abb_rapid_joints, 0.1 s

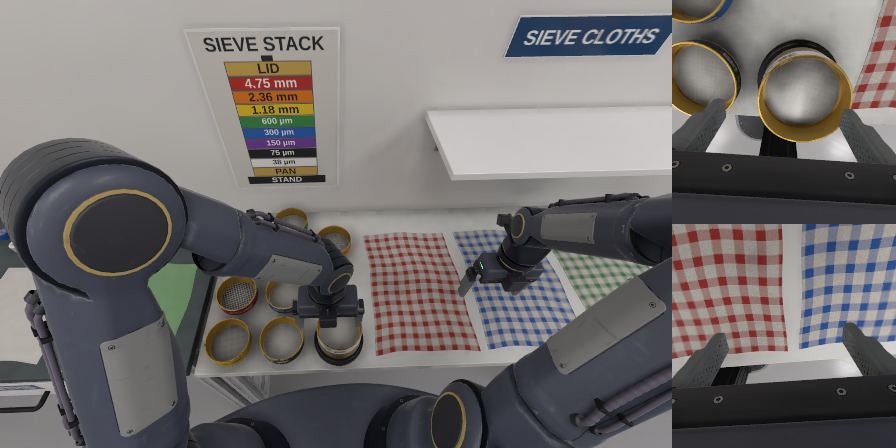R joints 21 13 -10 119 -23 41 -10, 329 -391 133, 0 0 -100, -8 -100 0, 110. L joints -46 40 -3 119 -21 37 56, 303 -24 118, 0 0 -100, -9 -100 0, 110. Torso joints 542. Base. Head -6 50. Camera 48 -11 751, 64 -7 -77, -11 -99 0
T_ROB_R: MoveAbsJ [20.9,12.8,-10.4,118.5,-23.1,40.5,-9.5], vmax, fine, tool0;
T_ROB_R: g_MoveTo 110.0;
T_ROB_L: MoveAbsJ [-45.6,39.8,-3.1,118.5,-20.8,37.2,56.3], vmax, fine, tool0;
T_ROB_L: g_MoveTo 110.0;
Set_torso [541.9];
Set_base [0.0,0.0,0.0];
Set_head [-6.5,50.0];

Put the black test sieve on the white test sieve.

T_ROB_L: MoveAbsJ [-41.6,35.4,-4.7,123.2,-22.4,36.1,52.3], vmax, fine, tool0;
